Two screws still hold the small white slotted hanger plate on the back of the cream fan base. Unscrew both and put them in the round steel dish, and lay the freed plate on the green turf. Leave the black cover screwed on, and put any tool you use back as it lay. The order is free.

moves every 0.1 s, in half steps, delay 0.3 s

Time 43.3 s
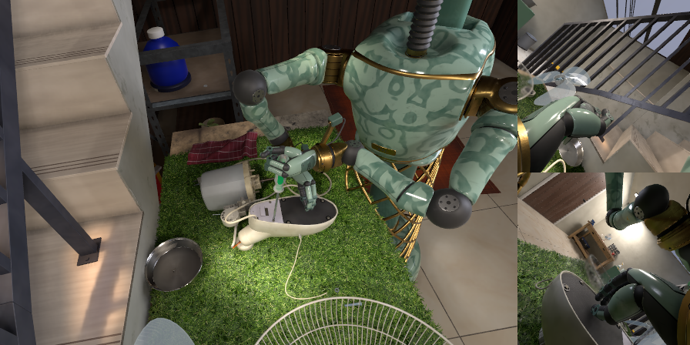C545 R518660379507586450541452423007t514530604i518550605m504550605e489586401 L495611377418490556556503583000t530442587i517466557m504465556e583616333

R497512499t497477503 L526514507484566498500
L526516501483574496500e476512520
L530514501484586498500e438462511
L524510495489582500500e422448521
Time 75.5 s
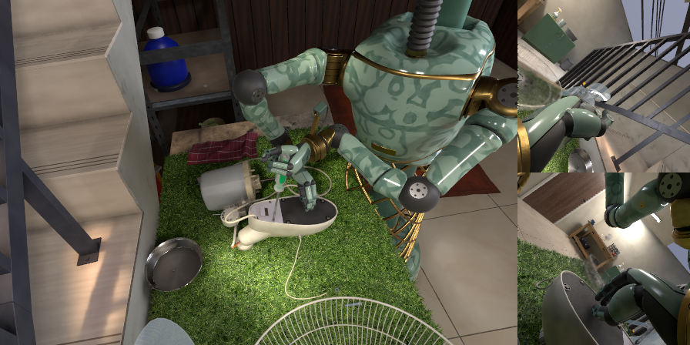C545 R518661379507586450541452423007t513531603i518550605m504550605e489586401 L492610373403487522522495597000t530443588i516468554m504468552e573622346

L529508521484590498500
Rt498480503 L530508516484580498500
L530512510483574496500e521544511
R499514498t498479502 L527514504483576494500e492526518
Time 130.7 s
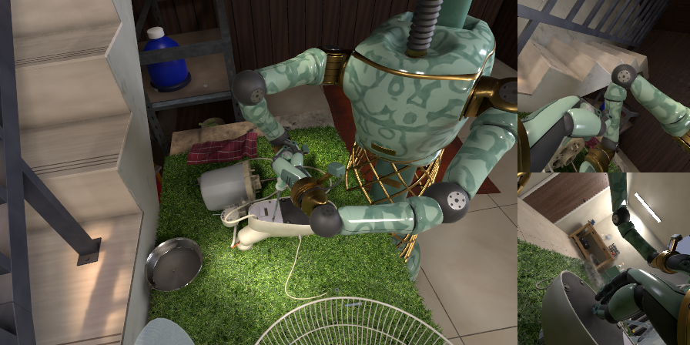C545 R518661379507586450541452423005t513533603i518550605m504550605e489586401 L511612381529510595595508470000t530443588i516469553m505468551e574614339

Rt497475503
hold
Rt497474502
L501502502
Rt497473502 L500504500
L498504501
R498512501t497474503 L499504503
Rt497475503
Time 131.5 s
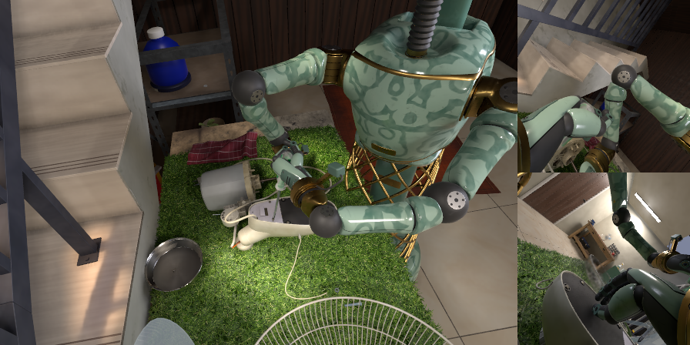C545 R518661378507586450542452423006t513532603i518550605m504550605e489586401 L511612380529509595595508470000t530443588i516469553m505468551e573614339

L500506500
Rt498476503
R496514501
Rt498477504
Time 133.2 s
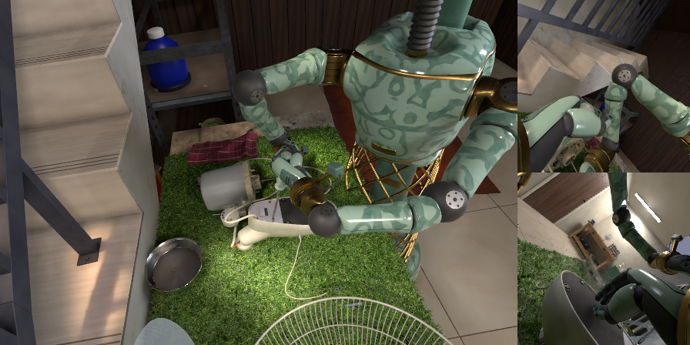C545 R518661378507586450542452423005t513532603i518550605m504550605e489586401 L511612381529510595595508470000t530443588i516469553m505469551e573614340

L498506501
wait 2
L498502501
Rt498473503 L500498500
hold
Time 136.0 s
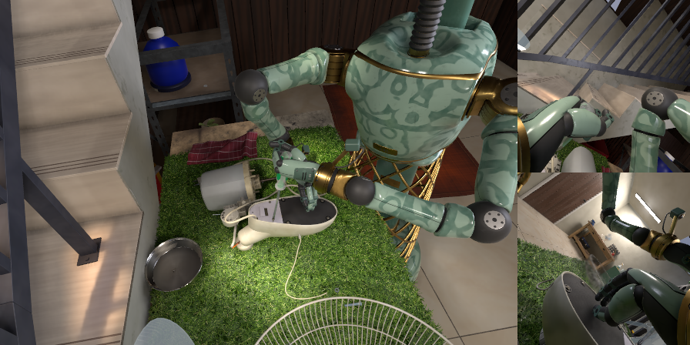C545 R519661378506586449542452423006t512532602i518550605m504550605e489586402 L500611382453497588588511547000t530443588i516469553m505469551e587614329

L471506481520416503500e445544553
L473506474522404502500
L478508466524400501500
L485510467522410502500
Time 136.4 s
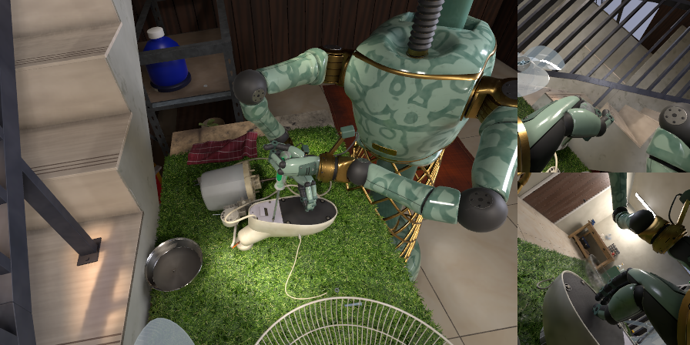C545 R519661379506586449542452423005t513533603i518550605m504550605e489586402 L495610378419488557557506582000t530443588i516469553m505469550e578612334

Rt500477503 L494510474519428504500e457530596
L497508482512456504500e479520564
L499504492
Rt500476504 L501504502500508504500
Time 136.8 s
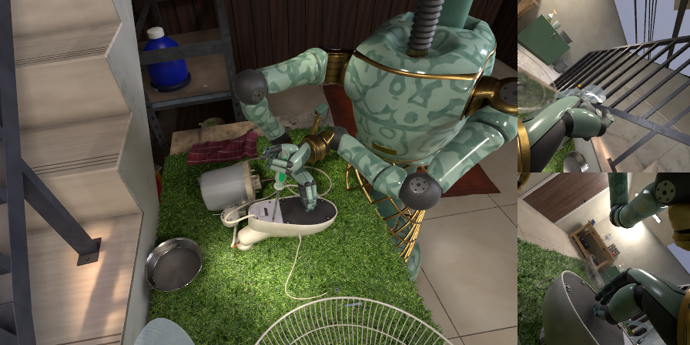C545 R519661379506586449542452423005t512533603i518550605m504550605e489586401 L492609370401484495496494600000t530443588i516469553m505469551e566621355

R497514499t500476504 L502504510495532504500
L504504516492554501500
L509506522487574501500
L513508527485584499500
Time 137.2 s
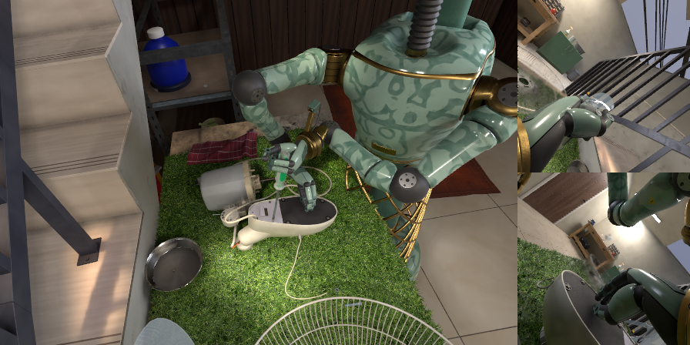C545 R518661379507586449542451423004t513533603i518550605m504550605e489586401 L492609371401483500501495600000t530443588i516469553m505469551e567621353

L517506521487584499500e567458417
Rt500475503 L521506520487582499500e564466437
L525506516487580501500e557486459
Re503512492 L527504513487572501500e548526486
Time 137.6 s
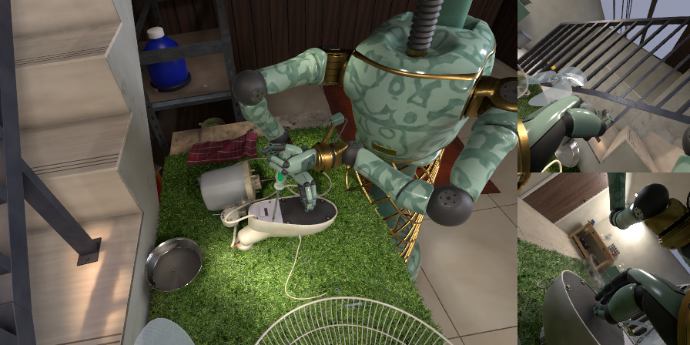C545 R518661379507586449542452423004t513533603i518550605m504550605e489586402 L495609378418487556556504583000t530443588i516469553m505469551e579614334

R498512501t499475504 L519506510488558496500e536578522
L515512505487546494500e517590545
L517512500490544497500e497558542
R498514501t499477504 L519510505489556498500e471518530
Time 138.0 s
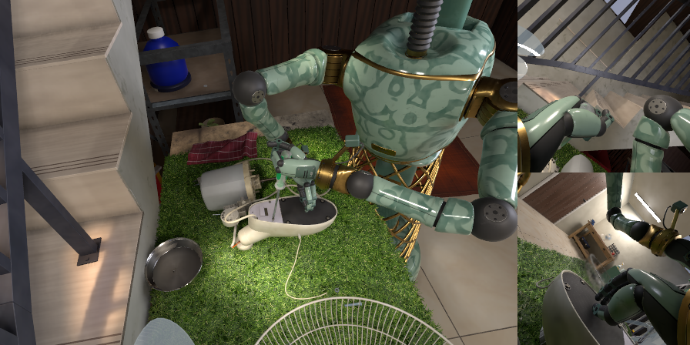C545 R518661378507586450541452423005t514532602i518550605m504550605e489586401 L501610382458495591590510543000t530443588i516469553m505469551e589619331

L523510504487572499500
L526508496489574500500
L519506493493562498500
R497514499t499476503 L511504496496540500500
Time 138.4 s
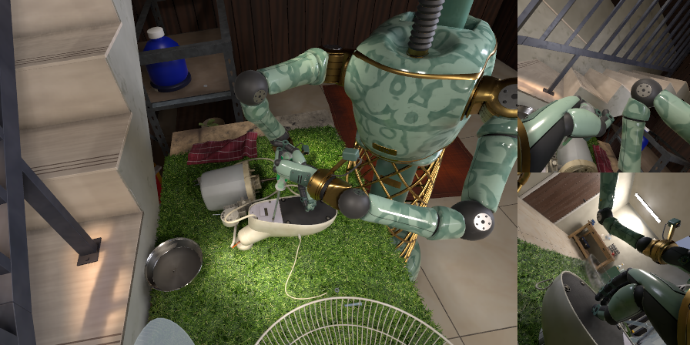C545 R519661378506586449542452423006t513532603i518550605m504550605e489586401 L507612382498506600600509501000t530443588i516469553m505468551e583624338

Rt499475503
R498512501
Rt499474503
hold
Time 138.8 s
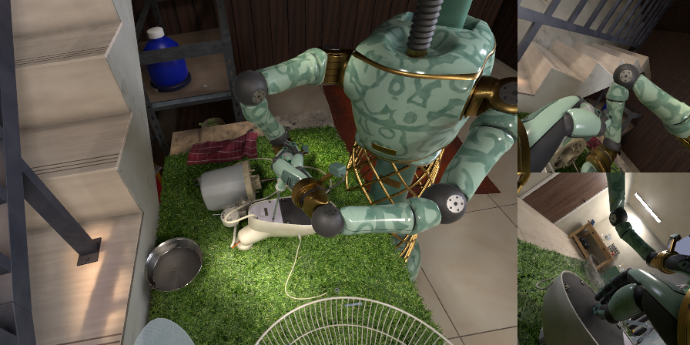C545 R518661379507586449541452423005t513532603i518550605m504550605e489586401 L511613381528510595595509471000t530443588i516469553m505468551e574617340

Rt499474502 L499506503
Rt498473502 L499510503
L493512503504488499500
L480510510507464497500
L472510511512442498500e564558488
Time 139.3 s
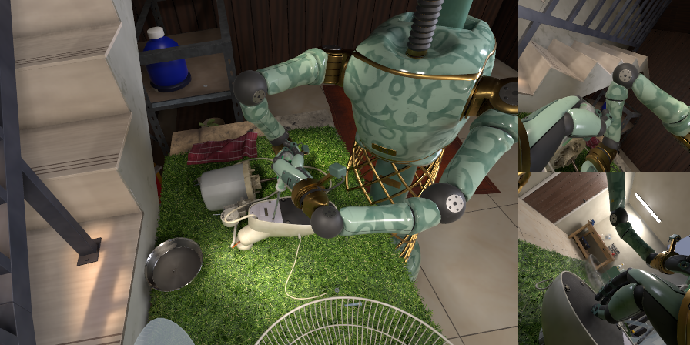C545 R519661378506586449542452423006t513531603i518550605m504550605e489586401 L511613381528510595595509471000t530443588i516469553m505468551e574617341

R494514502 L469510508516428498500e571560496
Rt500475503 L467508502519424499500e561536492
Rt500476503 L471506498519440499500
Rt501476503 L480506503515460501500
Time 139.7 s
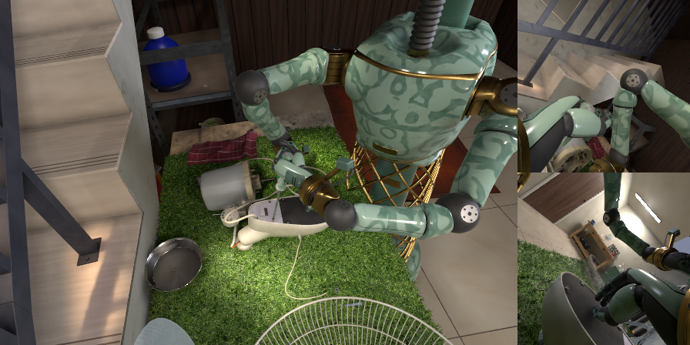C545 R519661378506586449542452423007t512530603i518550605m504550605e489586401 L507613382496506600599511503000t530443588i516469553m505469551e586626338

R494516500 L487504501516468502500
Rt501476503 L489506494516466502500
L485508495513464499500e480476499
R496514500 L483508494513456499500e477504513
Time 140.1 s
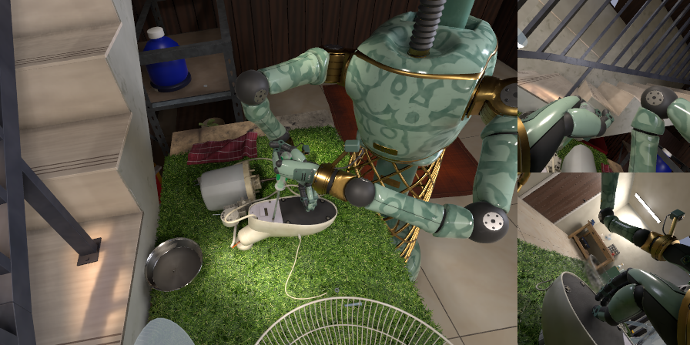C545 R519661378506586449542451423006t512531603i518550605m504550605e489586401 L501611382457498590590511543000t530443588i516469553m505469551e588615329

L478506487518434502500e460528535
Rt501476503 L471506481520412501500e440550566
R496514501 L475508473522402500500
L482510469522402500500
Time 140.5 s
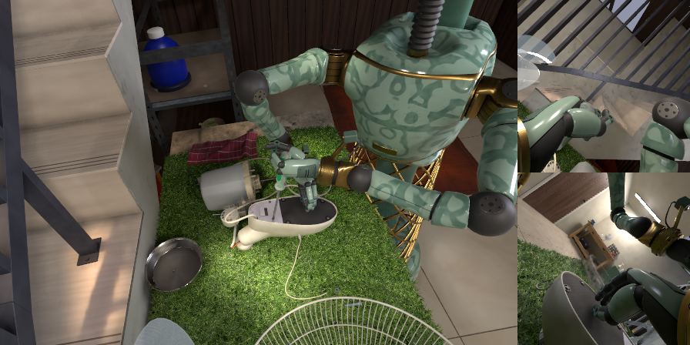C545 R519661378506586449542452423006t512531603i518550605m504550605e489586401 L497610380431490572571508570000t530443588i516469553m505469551e581612332

L489512472519418499500
Rt501477503 L497512482513440501500
L499508492507466502500
L497504499503492501500
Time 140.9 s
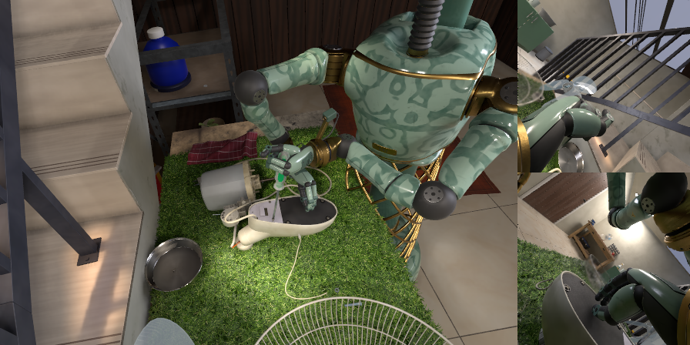C545 R519661378506586449542452423006t513531603i518550605m504550605e489586401 L492609372402483509510495599000t530443588i516469553m505469551e567621352

L501504504499518503500e517512478
L504506511494542502500
L509506522487564501500
Rt500477504 L511508528485578499500
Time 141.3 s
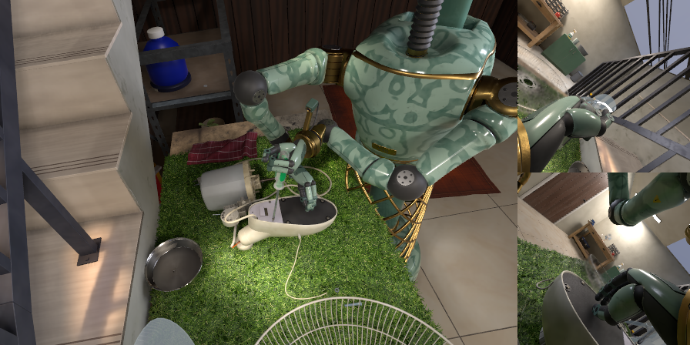C545 R518661378507586449542451423005t513532603i518550605m504550605e489586401 L491609370402484491492492599000t530443588i516469553m505468551e566622356

L516508526485584499500
L522508528482584498500e567458423
L524508523484582498500e559472447
L525506516487578499500
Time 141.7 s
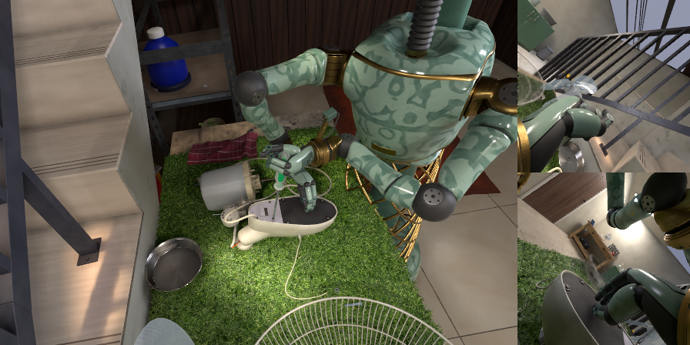C545 R518661378507586449541451423005t513532603i518550605m504550605e489586401 L493609376410485540541500591000t530443588i516469553m505468551e578617337

Rt499477503 L524506512487568499500
L523512509486558497500e525576531
L521514505486552497500
L522510502489560498500
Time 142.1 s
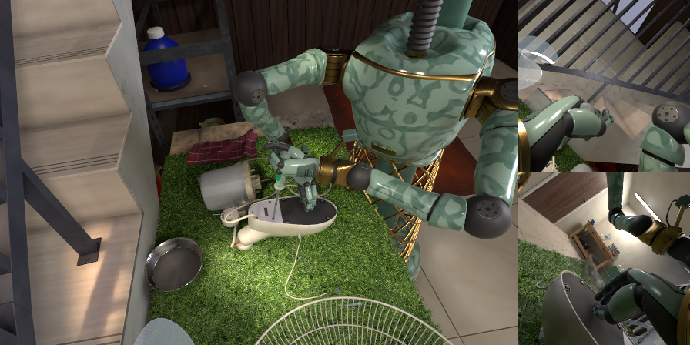C545 R518661378507586449541452423005t513532603i518550605m504550605e489586401 L499610381448492585585508552000t530443588i516469553m505469551e589617330

L525510503487574499500
L525508497489576500500
L518506497491562499500
L512504498496542500500
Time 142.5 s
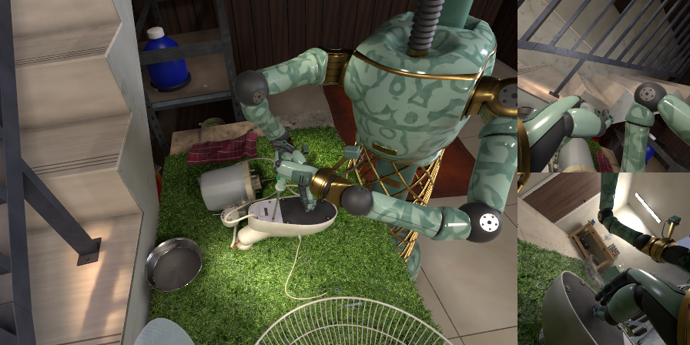C545 R519661378506586449542452423006t512531603i518550605m504550605e489586401 L506612382489503599599509510000t530443588i516469553m505468551e584623336

L507504502498520501500
Rt500478504
R498512501
hold
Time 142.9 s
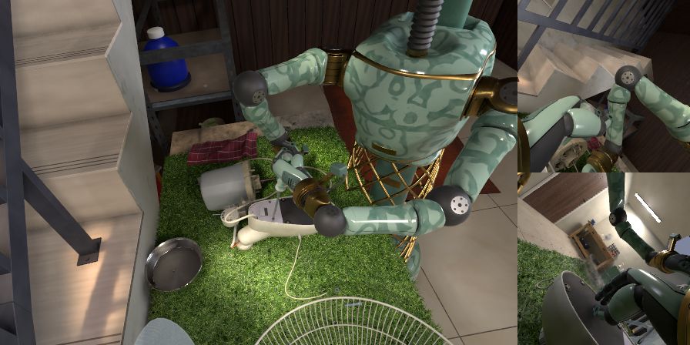C545 R518661378507586449542452423005t513532603i518550605m504550605e489586401 L511613380528509596596508472000t530443588i516469553m505468551e574616340

L499506503
L499510503
Rt499477503 L491510504504488499500
L482510509507466497500
Rt500476503 L476510509512446498500
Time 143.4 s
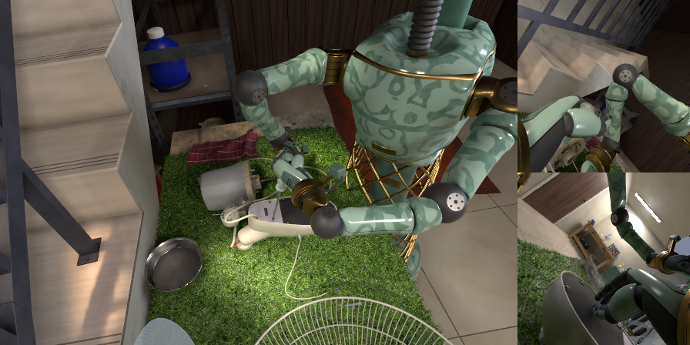C545 R518661378506586449542452423005t513532603i518550605m504550605e489586401 L511613380528510595595509471000t530443588i516469553m505468551e574616340

R496514500t500476503 L471508507516430498500e571556490
L465508503518422497500e561538492
Rt500476502 L468506501519430499500e536494476
R494516500t500475502 L477504502519444504500e505448464
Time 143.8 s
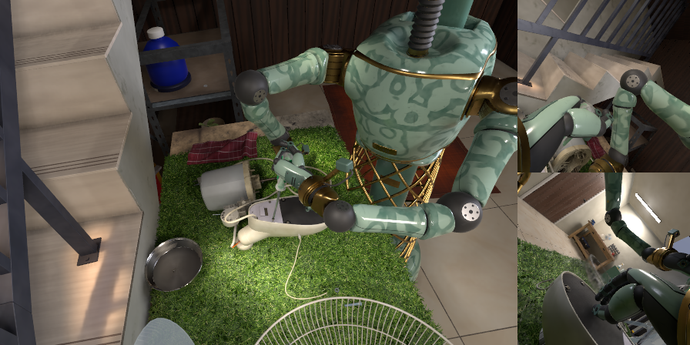C545 R519661378506586449542452423006t512532604i518550605m504550605e489586401 L507612382498506600599510501000t530443588i516469553m505468551e585624336

L482504498519450504500e482440475
Rt500475503 L478506493517444500500e470470501
L473506487519428499500e455506528
Rt500475504 L474508482520414501500e441538559
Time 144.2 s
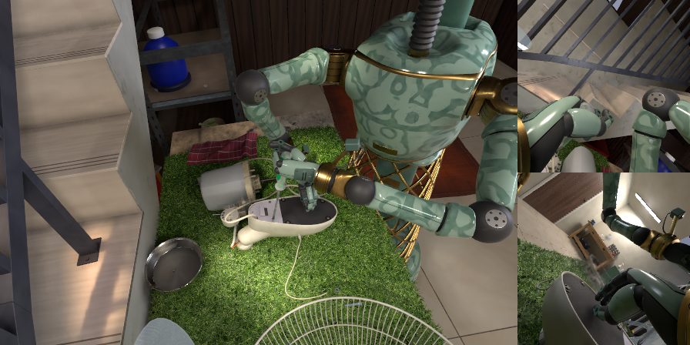C545 R519661378506586449542452423006t512532603i518550605m504550605e489586401 L500611381451495587587510549000t530443588i516469553m505469551e587614329

Rt500476504 L476508477520404501500e431556589
L480510471522402500500
L491512476520416501500
L495512481515436501500
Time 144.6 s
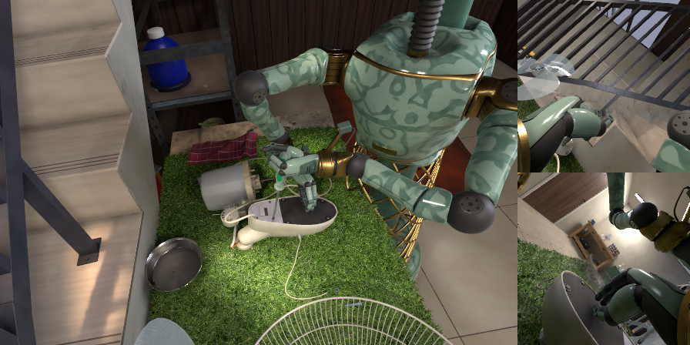C545 R519661378506586449542452423006t513531603i518550605m504550605e489586401 L494609376412486546546503589000t530443588i516469553m505469551e575619341

L496508489509462501500
L500504496505488502500
L502504506499514503500
R497514499t500474503 L501504513494538500500
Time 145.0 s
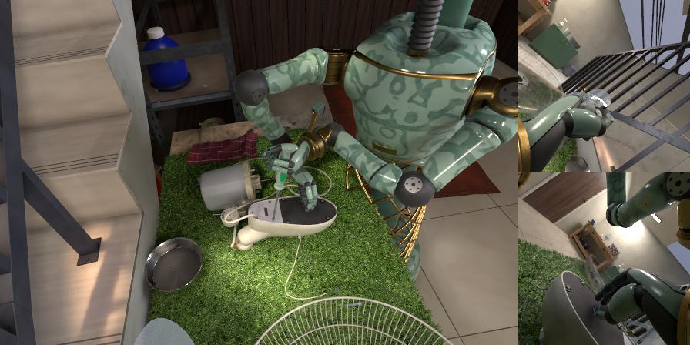C545 R519661379506586449542451423005t513532603i518550605m504550605e489586401 L492609370402484490492492599000t530443588i516469553m505468551e565622358

L506506521489560500500
L511506528485576499500
L516506526485584499500
Rt499474503 L520506524485586499500
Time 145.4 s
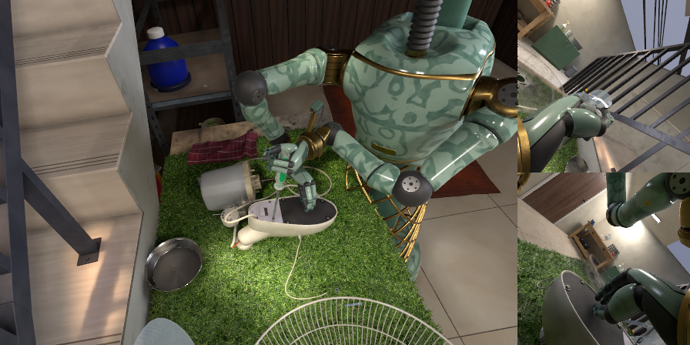C545 R518661379507586449541451423005t513533603i518550605m504550605e489586401 L492609372402483508509494599000t530443588i516469553m505468551e570621348

L524506523485584499500
Rt499474503 L525504520485582499500
L522504517486570497500
L516510509487552494500
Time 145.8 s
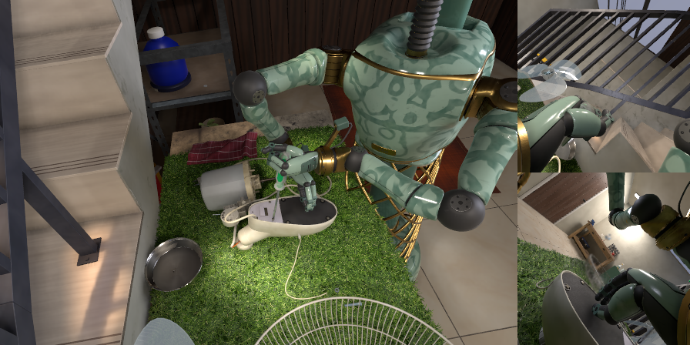C545 R518661378507586449541451423005t513532603i518550605m504550605e489586401 L496609379425487565565505576000t530443588i516469553m505469551e583612331

L516514502488542496500e514590548
L515510499490540497500
L519508504489552500500
Rt499475503 L523506500487570501500
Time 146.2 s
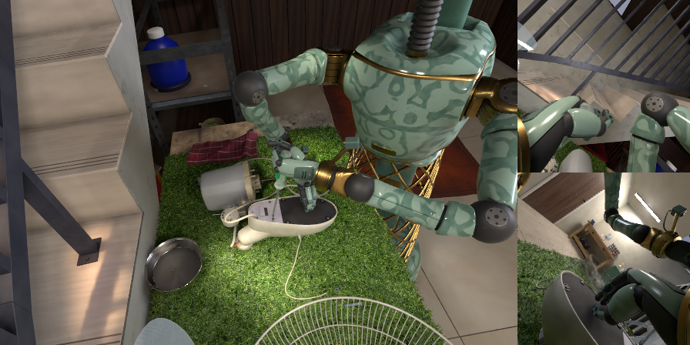C545 R518661378507586449541452423006t513532603i518550605m504550605e489586401 L501611382462497593592508538000t530443588i516469553m505469551e590625334

L526502496487574501500
L523500498487560501500
Rt498475503 L514500497492538501500
R498512501t498476503 L508498499496516501500
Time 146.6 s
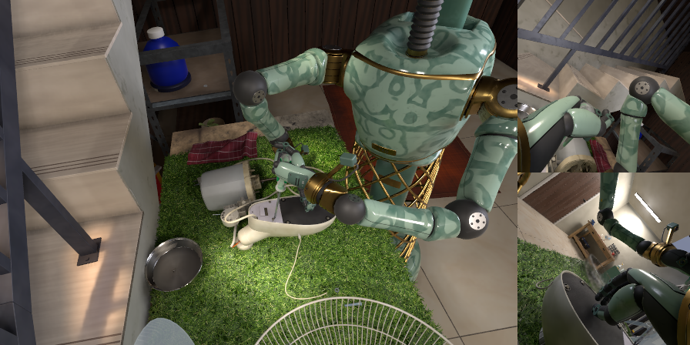C545 R518661378507586449541452423006t513532603i518550605m504550605e489586401 L507613381506504600599509494000t530443588i516469553m505469551e579622339

L503498501498504501500
Rt498476504 L501500502
Rt498477504
hold
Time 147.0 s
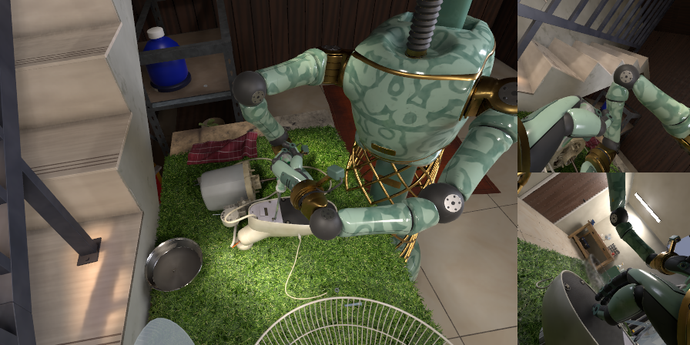C545 R518661378507586449541452423006t514532603i518550605m504550605e489586401 L511613380529509595595508471000t530443588i516469553m505469551e573616341

hold
L502500499
Rt497476503 L504496499
L503494501
L501496502
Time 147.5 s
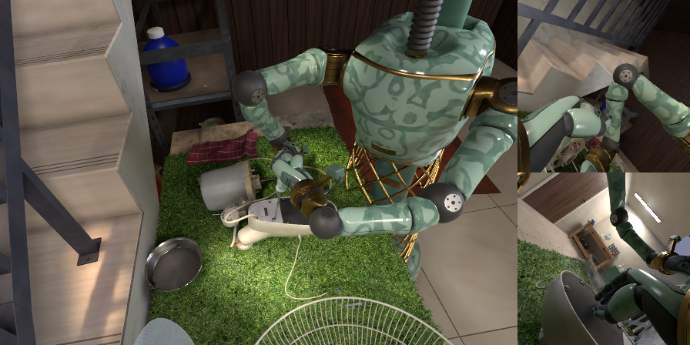C545 R518661378507586449541452423005t514532603i518550605m504550605e489586401 L511613380529509595595508471000t530443588i516469553m505469551e573616341

Rt497475503 L499498503
L497500503
hold
Rt497474502
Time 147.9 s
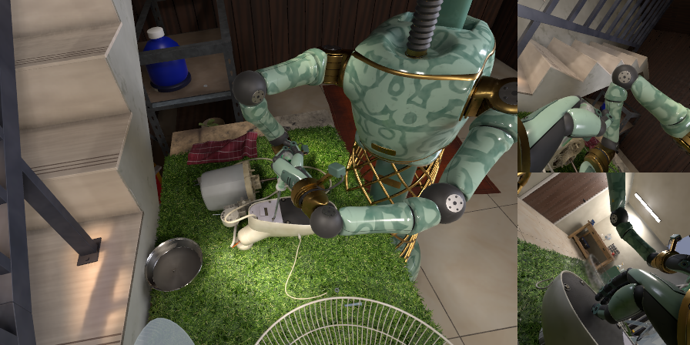C545 R518661378507586449541452423005t513532603i518550605m504550605e489586401 L511612380529509595595508471000t530443588i516469553m505469551e573616340

hold
Rt496473502
hold
Rt496474503
Rt496475503 L499500503
hold
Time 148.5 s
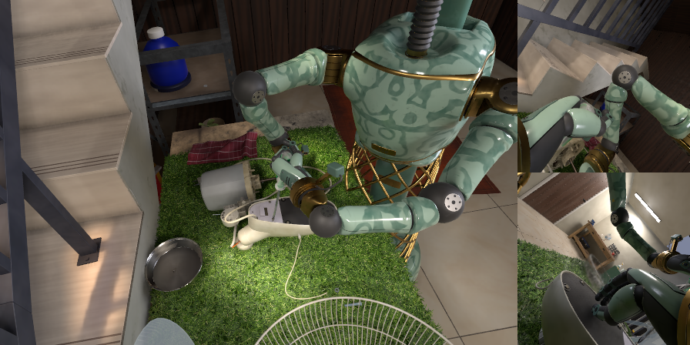C545 R518661378507586449541452423006t513531603i518550605m504550605e489586401 L510612381529509595595508471000t530443588i516469553m505469551e573616341

Rt497476503 L499502503
hold
Rt497477503 L501504502
hold
L498504501
Rt497478504 L498504501
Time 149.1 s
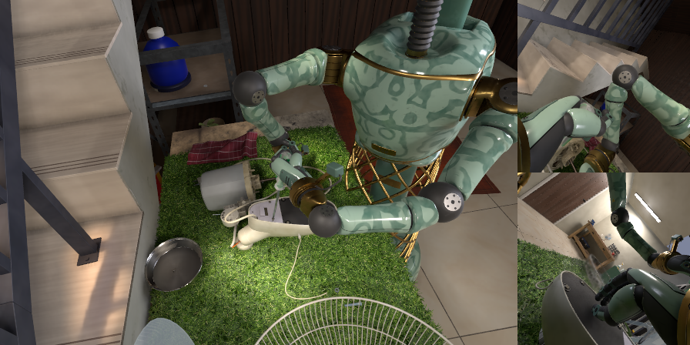C545 R518661378507586449541452423006t513531603i518550605m504550605e489586401 L510612381529509595595508470000t530443588i516469553m505469551e573616341

hold
Rt497479504
hold
Rt497477503
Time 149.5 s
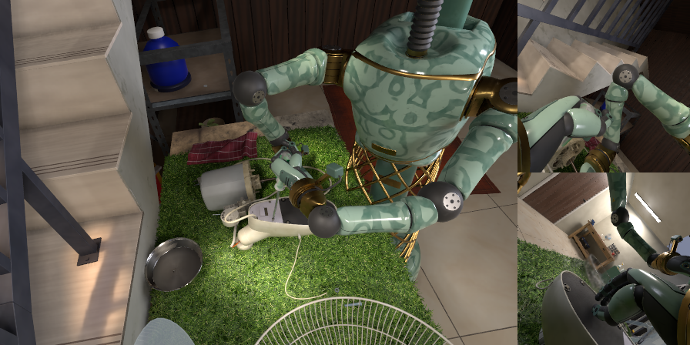C545 R518661378507586449541452423005t513532603i518550605m504550605e489586401 L510612381529509595595508470000t530443588i516469553m505469551e573616341

hold
Rt497476503 L500506500
L498510501
Rt497475502 L493510503504486499500
L483510506508462499500e547550488
Rt497475502 L476510505513442499500e569564489
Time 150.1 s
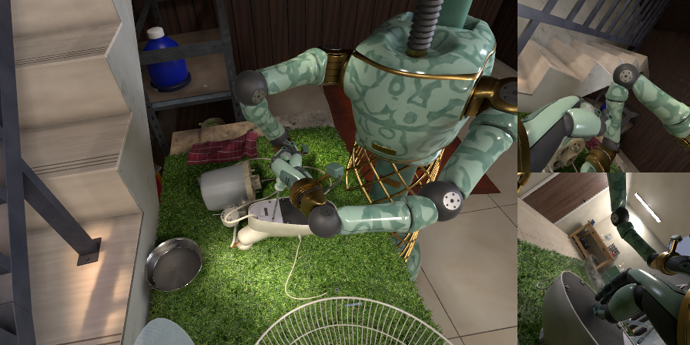C545 R519661379507586449542452423005t513532604i518550605m504550605e489586401 L510613381529510595595509470000t530443588i516469553m505469551e572616341

Rt498475503 L469510503515428499500e574558491
Rt498475503 L466508500516424498500e563536491
R494516500 L473508497517440500500e539506483
Rt499476503 L484506498516460502500
